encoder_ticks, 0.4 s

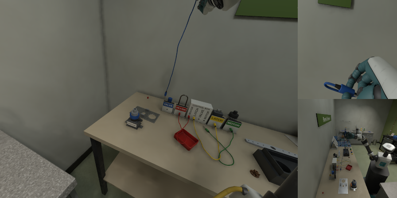R joints 26 143 69 -107 35 -10, 447 -581 693, 88 -16 45, -5 -97 -25, 0, tips 19 36 105, 19 58 107, 7 45 63, -10 43 56, -22 41 51. Torso joints 195. Base. Head -43 20. Camera 156 -67 464, 61 -64 -47, -67 -73 13
2347,3678,2833,836,2449,1936,0,19,36,105,19,58,107,7,45,63,-10,43,56,-22,41,51,195,0,0,2048,1559,2275

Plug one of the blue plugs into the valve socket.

2348,3677,2834,836,2448,1935,0,20,57,91,24,35,90,7,44,63,-10,43,56,-21,41,52,195,8,5,2048,1558,2275
